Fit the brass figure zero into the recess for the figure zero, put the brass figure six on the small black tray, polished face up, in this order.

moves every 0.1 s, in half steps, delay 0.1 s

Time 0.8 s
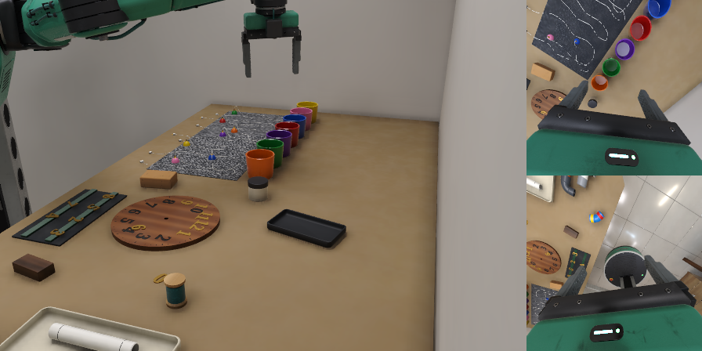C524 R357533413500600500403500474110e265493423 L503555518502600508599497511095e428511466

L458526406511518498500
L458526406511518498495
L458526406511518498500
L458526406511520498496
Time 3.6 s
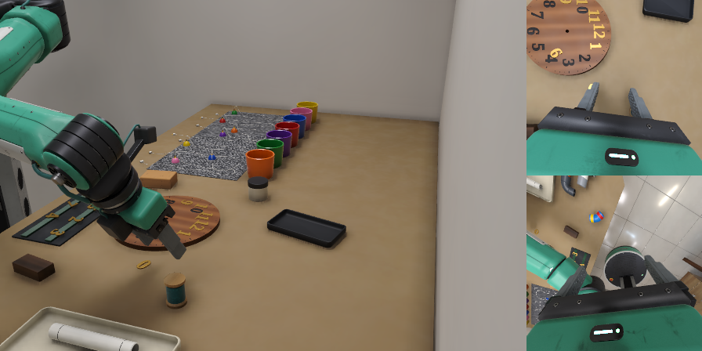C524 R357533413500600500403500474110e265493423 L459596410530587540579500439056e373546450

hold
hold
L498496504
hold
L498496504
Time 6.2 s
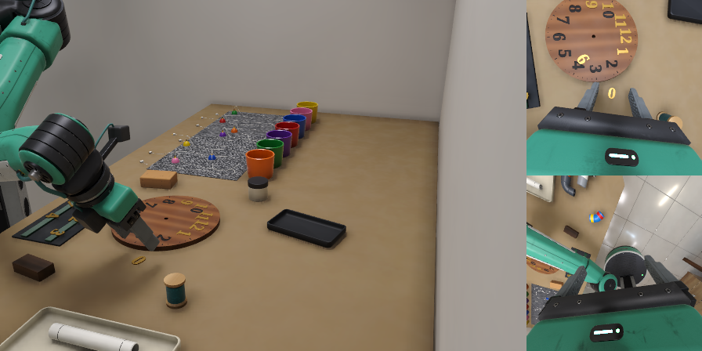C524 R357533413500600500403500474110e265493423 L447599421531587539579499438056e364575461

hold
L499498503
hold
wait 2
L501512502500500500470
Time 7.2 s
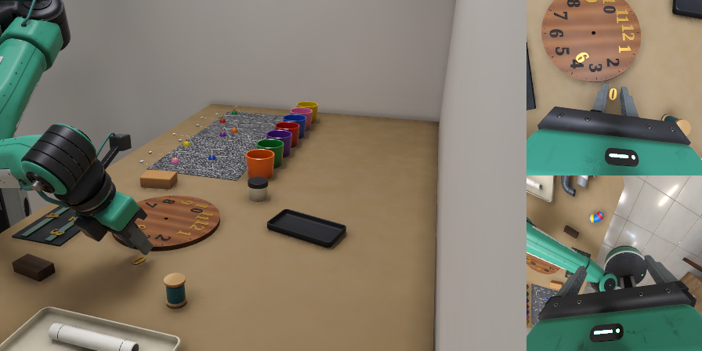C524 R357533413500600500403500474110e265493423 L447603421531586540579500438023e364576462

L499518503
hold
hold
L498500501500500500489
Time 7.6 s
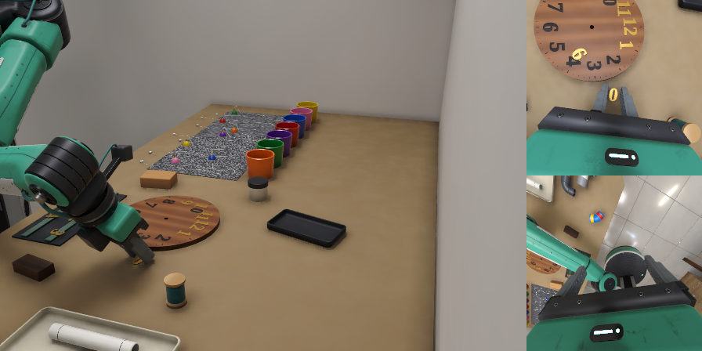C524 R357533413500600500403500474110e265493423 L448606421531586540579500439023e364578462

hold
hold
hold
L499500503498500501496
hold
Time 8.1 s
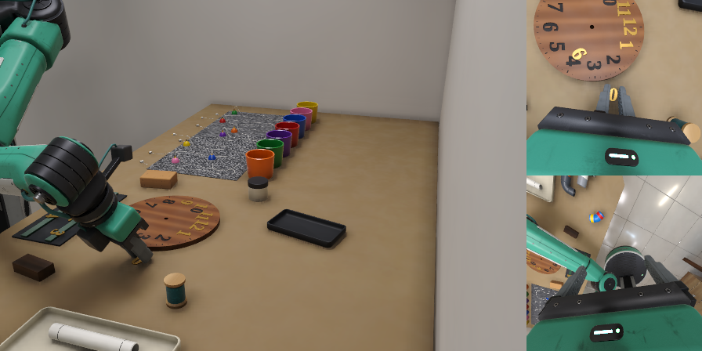C524 R357533413500600500403500474110e265493423 L448606421531586540579500439015e365578462

hold
L500484504501498502500
L504468509500494500500
L511448517500490500500
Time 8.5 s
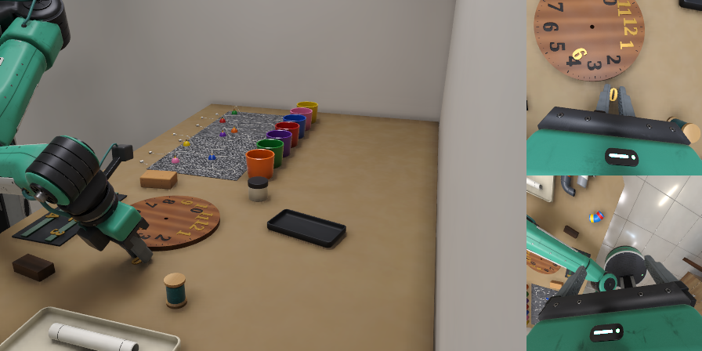C524 R357533413500600500403500474110e265493423 L448606421530587539579500439015e365577462

L515442524500486500500
L515454526500478500500
L515474526502468499500
L515488526502462499500
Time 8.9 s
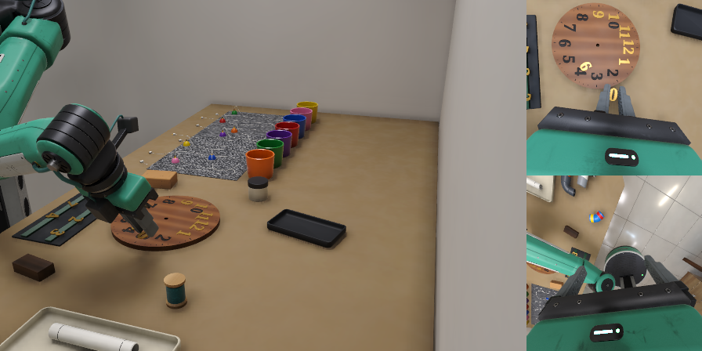C524 R357533413500600500403500474110e265493423 L450596426526587542585500448015e367573460

L516494528500462500500
L515496531500462500500e525472487
L515496531500462500500e520462483
L516496528499462498500e522460483
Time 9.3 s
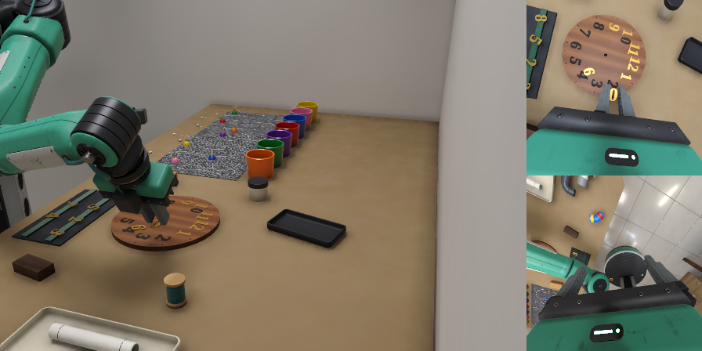C524 R357533413500600500403500474110e265493423 L454595431513587548596500473015e373569458

L517496530499462498500e526464485
L516496528500464500500e527464487
L516496528500464500500e530462488
L516496528500462500500e531462489
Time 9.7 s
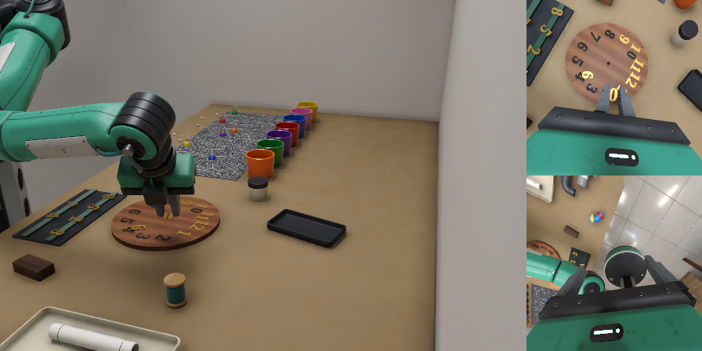C524 R357533413500600500403500474110e265493423 L457595437499587550600500501015e378561454

L516496528499462498500e531460489
L517496527499462498500e533462493
L517496527500462500500e537462495
L517498527500462500500e538464497
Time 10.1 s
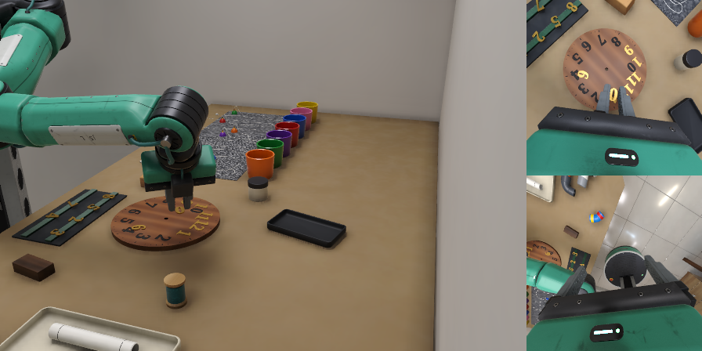C524 R357533413500600500403500474110e265493423 L461594442486587548596500528015e383553452

L516498525500464500500e537464498
L516496525500462500500e538462500
L515496526500462500500e536462501
L516498525499462498500e539462501
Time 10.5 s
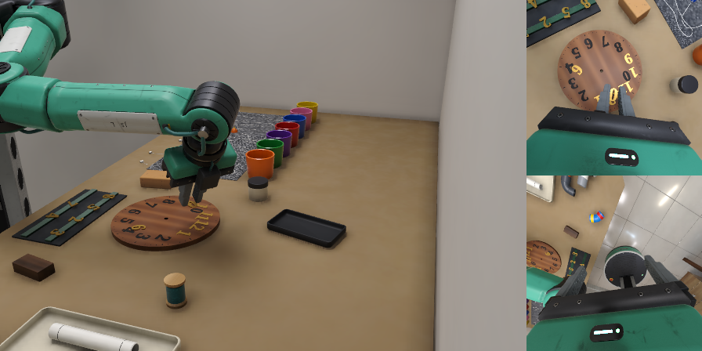C524 R357533413500600500403500474110e265493423 L465595448473586542584500554015e391545451

L516500525499464498500e540464503
L515504524500464500500e538468507
L514510522500462500500e539468508
L515516519500464500500e540468510
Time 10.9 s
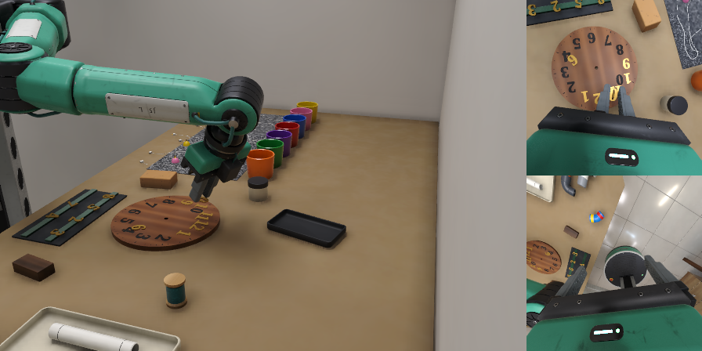C524 R357533413500600500403500474110e265493423 L468595452462587533567500575015e399537452

L514516517499466498500e537472510
L509512513499474498500e531478508
L504508509500482500500e519488507
Le512496504
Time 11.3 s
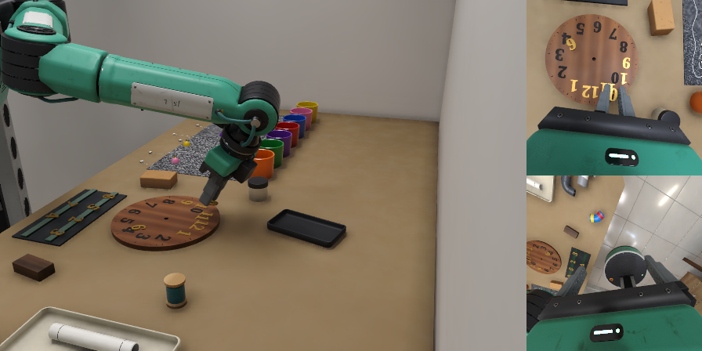C524 R357533413500600500403500474110e265493423 L471599456456587523547500588015e406531454

hold
hold
hold
L498498504
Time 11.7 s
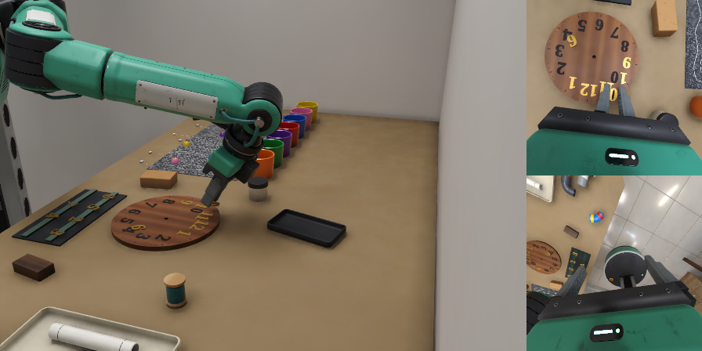C524 R357533413500600500403500474110e265493423 L471600456455586522544500590015e407530454

hold
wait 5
L497498499
hold
hold
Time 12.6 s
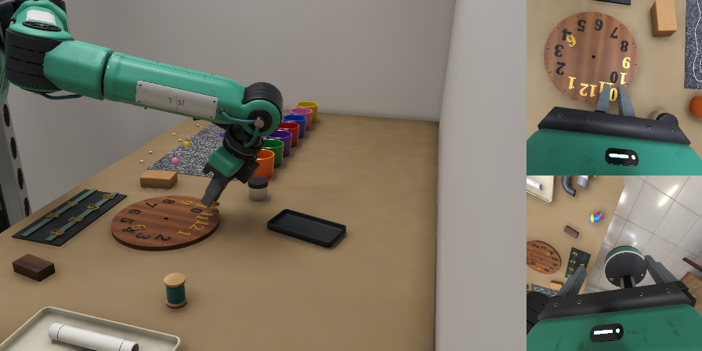C524 R357533413500600500403500474110e265493423 L471600456455586522544500590015e407530454

L497496502
L495496503
L489500505
L479504509
L470508512501498497500
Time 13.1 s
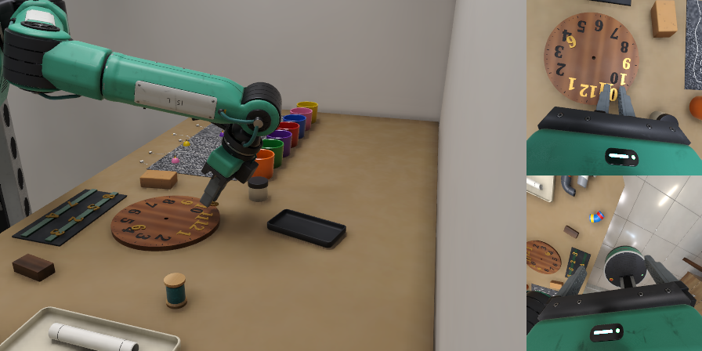C524 R357533413500600500403500474110e265493423 L471600456455586522544500590015e406530454

L464508514
L467508512
L476508511
L487510506
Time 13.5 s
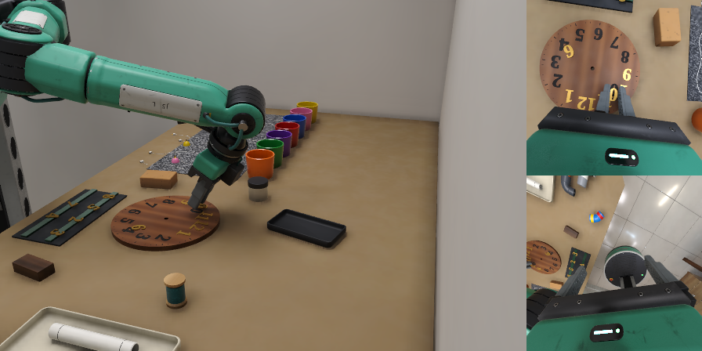C524 R357533413500600500403500474110e265493423 L464602459456587522543499590015e399531452

L495510503
hold
hold
hold
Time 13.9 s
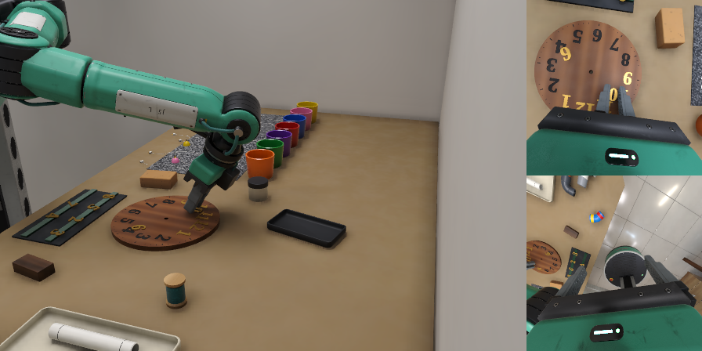C524 R357533413500600500403500474110e265493423 L463605460455587522543499590015e398532451

hold
hold
hold
L499498503
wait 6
L497498502
hold
hold
hold
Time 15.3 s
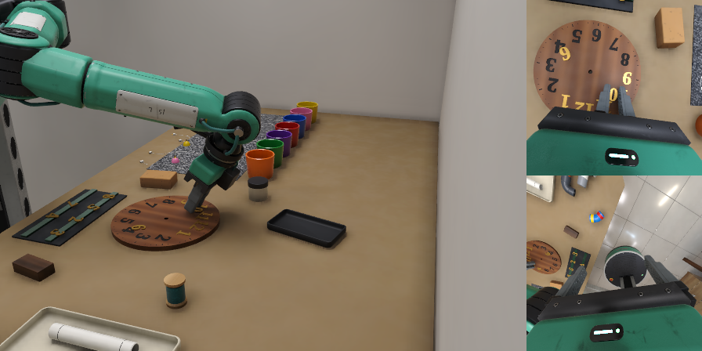C524 R357533413500600500403500474110e265493423 L463605460455587522543499590015e398532451

hold
hold
L498496501500500500510
L498496501500500500505
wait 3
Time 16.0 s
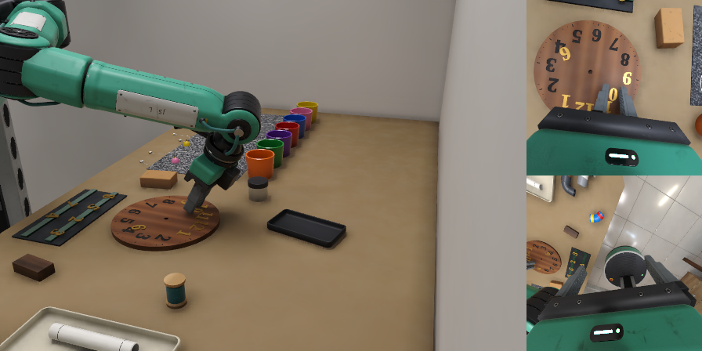C524 R357533413500600500403500474110e265493423 L463605460455587522543499590020e398532451

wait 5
L497494502
L497490502500500500480
hold
hold
hold
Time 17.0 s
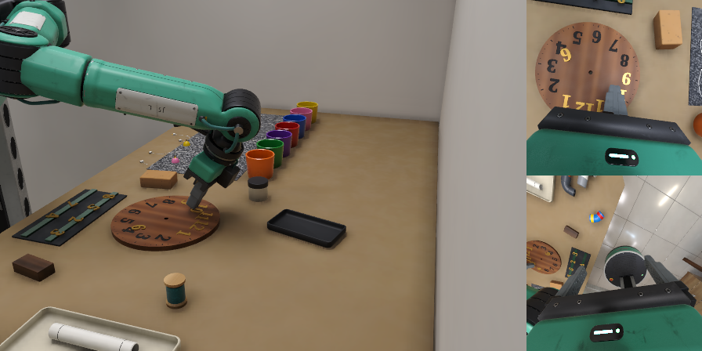C524 R357533413500600500403500474110e265493423 L463604460455587522543499590000e398532451

L498498501
L498502501
L500506500498498501500
L500508500
L499506503
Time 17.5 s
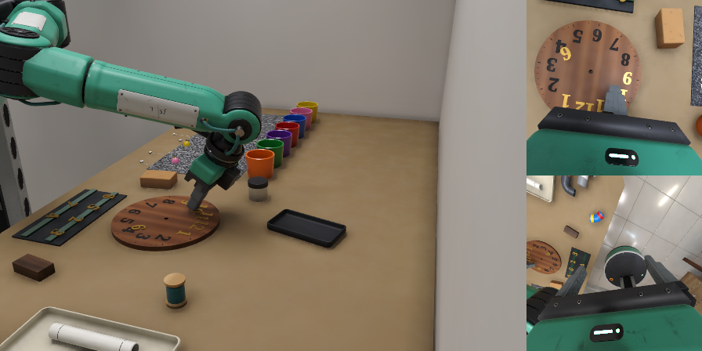C524 R357533413500600500403500474110e265493423 L463605460454587521542500591000e399532452

hold
hold
hold
R485498495 L496488500499502498510
R471498488 L492472498499506498521
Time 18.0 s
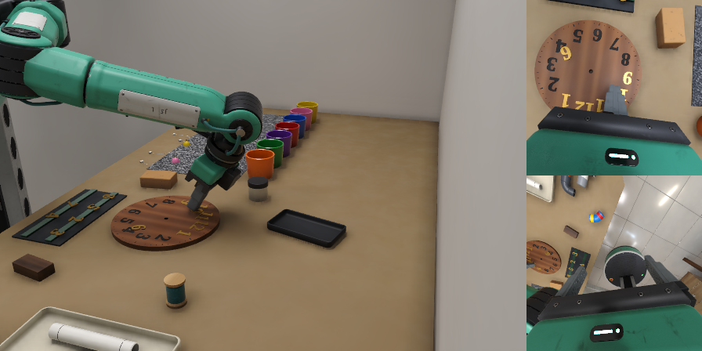C524 R357533413500600500403500474110e265493423 L463605460454587521542500591000e399532452

R452498481 L484460494497514499500
R441498478 L476460489494524502503
R439498475 L477474491491532501500e474478493
R443498475 L485486495489536502503e473484496
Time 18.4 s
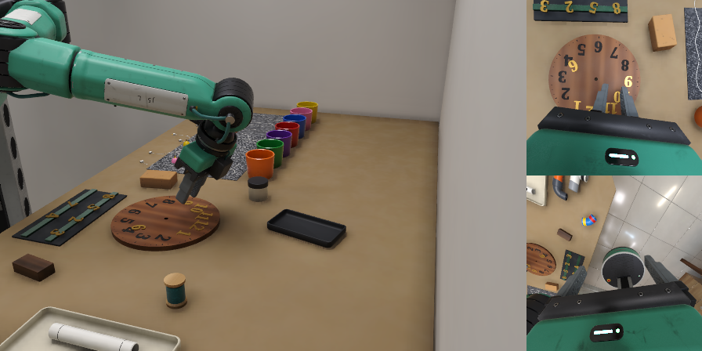C524 R347533409500600500403500474110e257494422 L460598458457587524554503584023e395529450

R455498481 L490494495489538502500
R468498487 L490498495489538502500
R482498495 L488498496489536502500
R493498500 L491498497491536501505
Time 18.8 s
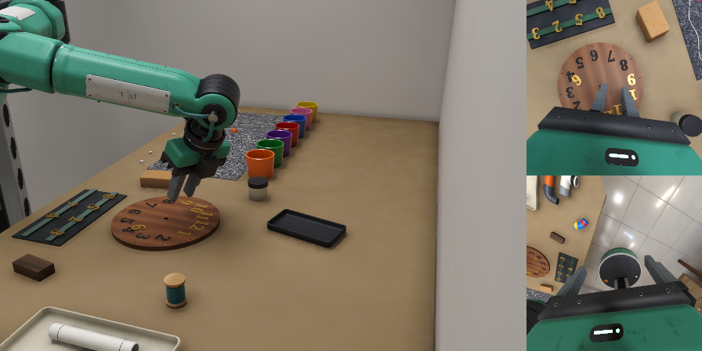C524 R339533404500600500403500474110e249495421 L457597457463589528574510566026e389526449

L490498495491538501500
L490498495488538500503
L488496493488538500500
L490496495489536502500
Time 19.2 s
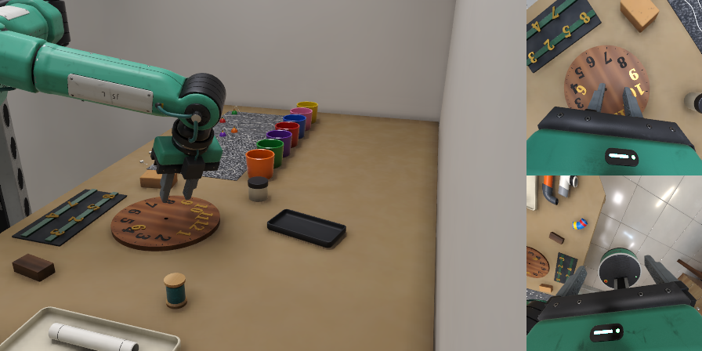C524 R339533405500600500403500474110e248495421 L456597455471591530589515542034e383526449

L488496493491536501500
L490498495491538501505
L488498493489538502500e476492499
L488498493489536502500e478486500
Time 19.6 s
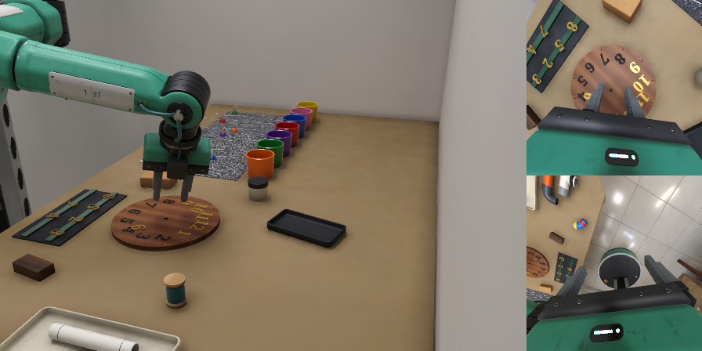C524 R339533405500600500403500474110e248495421 L453597454478592531597518515039e377525448

L488496493488536500500
L490498495488538500505
L490496492489538502500
L490498492491536501500
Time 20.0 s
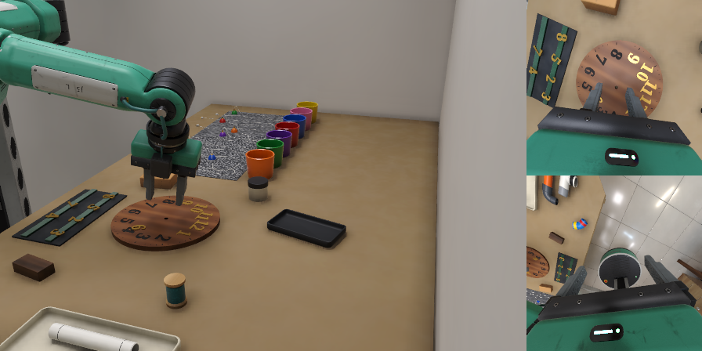C524 R339533405500600500403500474110e248495421 L451597452485595528597519487044e372522448

L490498492491536501500
L488498493489538502505
L488496493489538502500
L488498493488536500500
